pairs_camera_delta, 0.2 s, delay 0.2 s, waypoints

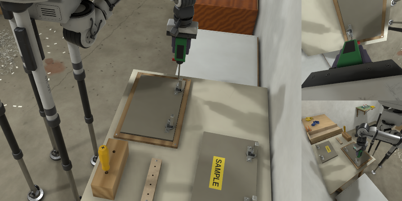R 117 -198 1337, 0 71 70, -98 -15 15, 42. Base. Camera 999, 0 -71 -70

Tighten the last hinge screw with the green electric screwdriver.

position x=+0 y=+4 z=+3 rotation rx=-0.1 ry=+0.0 rz=+0.0 grip=-10 | base forward=-1 left=+0 turn_left=+0.0
